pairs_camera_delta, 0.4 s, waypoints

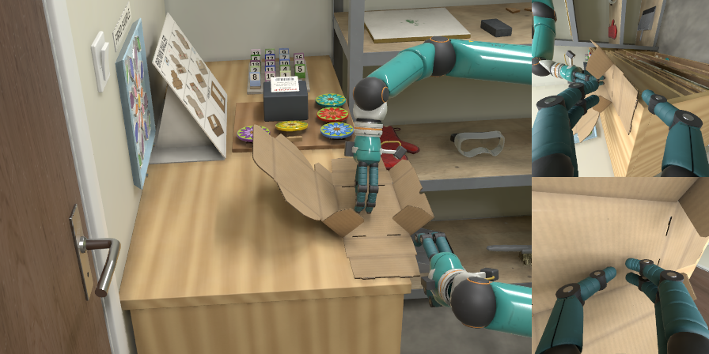R 205 59 1488, -6 99 9, 6 10 -99, 12, tips 0 -14 144, 12 15 146, -12 15 147. L 291 157 1268, -8 -13 99, 8 99 13, 60, tips 0 39 146, 12 -38 146, -12 -38 146. Base. Camera 801, -4 -88 -48

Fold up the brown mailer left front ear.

R: position x=+3 y=+11 z=+12 rotation rx=+0.9 ry=+0.5 rz=-0.9 grip=+26 thumb thumb_x=+0 thumb_y=-26 thumb_z=+5 index index_x=+0 index_y=+1 index_z=+0 middle middle_x=+0 middle_y=+0 middle_z=+0 | L: position x=-14 y=-24 z=+33 rotation rx=-0.2 ry=+0.1 rz=-0.1 grip=+1 thumb thumb_x=+0 thumb_y=-1 thumb_z=+0 index index_x=+0 index_y=+0 index_z=+0 middle middle_x=+0 middle_y=+0 middle_z=+0 | base forward=+0 left=+0 turn_left=+0.0
